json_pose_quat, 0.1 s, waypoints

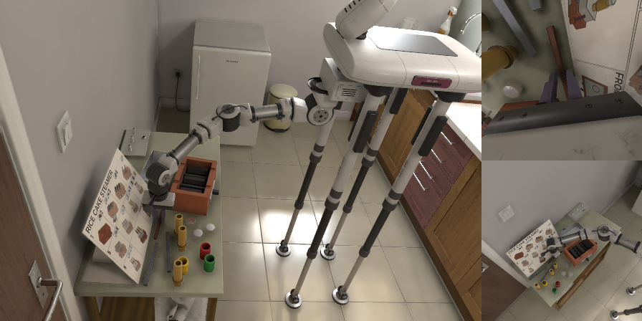R 837 291 31, 0 0 -100, 100 -7 0, 19. Base. Camera 712 1255 1113, -12 -77 -62, -99 6 12
{"arm": {"position": [0.837, 0.291, 0.031], "rotation": [0.002, 0.733, 0.681, -0.001], "gripper": 0.019}, "base": [0.000, 0.000, 0.000]}

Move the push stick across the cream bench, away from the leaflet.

{"arm": {"position": [0.837, 0.292, 0.017], "rotation": [0.002, 0.737, 0.676, 0.000]}}
